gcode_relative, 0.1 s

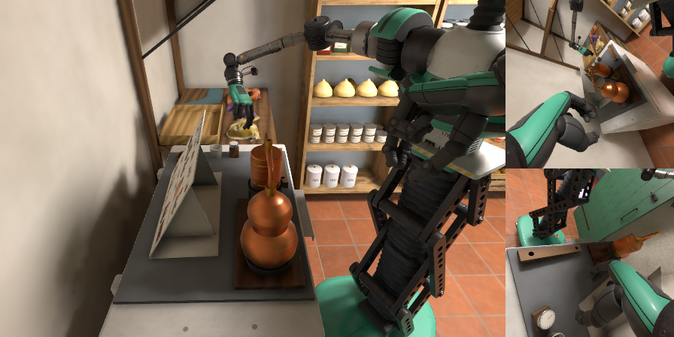R 347 -563 1042, 20 -3 -98, -9 100 -5, 64, tips 15 7 124, 23 86 125, 7 86 125, -10 40 66, -21 39 60. L 509 224 1338, 42 -10 -90, 22 98 -1, 22, tips 15 -28 124, 24 -65 125, 7 -65 125, -10 -40 66, -21 -39 60. Base. Camera 853 426 1564, -41 -73 -55, -87 49 0

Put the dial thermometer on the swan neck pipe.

T1 G91 G1 X-0.4 Y-11.3 Z-8.8 A0.4 B-0.9 C-3.8 S63.6
T2 G91 G1 X0.0 Y0.0 Z0.0 A0.0 B0.0 C0.0 S21.4
